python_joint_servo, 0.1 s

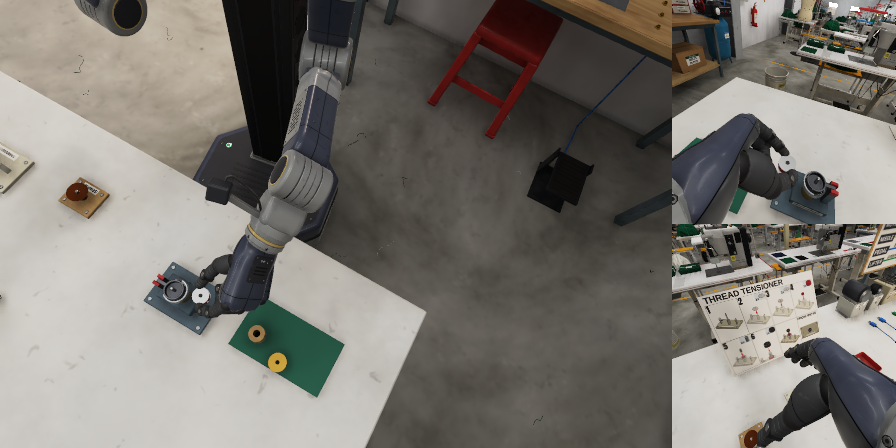R joints -4 7 21 143 1 -103 50, 395 -254 279, 44 40 -80, 59 -80 -7, 96, tips 15 -12 123, 21 106 124, 4 106 125, -13 107 122, -28 104 102. L joints -39 1 51 101 29 -55 22, 520 169 123, 30 -64 -71, -90 -43 0, 9, tips 15 -30 124, 15 -64 126, 7 -44 64, -10 -42 57, -22 -41 52. Torso joints 657. Base. Camera 571 343 724, -36 -3 -93, -33 94 9
right.servo_j([-0.076, 0.127, 0.373, 2.490, 0.018, -1.796, 0.871])
right.gripper.move(0.096)
right.move_thumb(0.015, -0.012, 0.123)
right.move_index(0.021, 0.106, 0.124)
right.move_middle(0.004, 0.106, 0.125)
right.move_ring(-0.013, 0.107, 0.122)
right.move_little(-0.028, 0.104, 0.102)
left.servo_j([-0.678, 0.025, 0.883, 1.767, 0.504, -0.953, 0.390])
left.gripper.move(0.009)
left.move_thumb(0.015, -0.030, 0.124)
left.move_index(0.015, -0.064, 0.126)
left.move_middle(0.007, -0.044, 0.064)
left.move_ring(-0.010, -0.042, 0.057)
left.move_little(-0.022, -0.041, 0.052)
torso.move(0.657)
base.move(0.000, 0.000, 0.000)

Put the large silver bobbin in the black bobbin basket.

left.servo_j([-0.756, 0.010, 0.796, 1.765, 0.374, -0.870, 0.573])
left.gripper.move(0.000)
left.move_thumb(0.016, -0.039, 0.122)
left.move_index(0.017, -0.054, 0.123)
left.move_middle(0.007, -0.045, 0.063)
left.move_ring(-0.011, -0.042, 0.056)
left.move_little(-0.022, -0.042, 0.051)
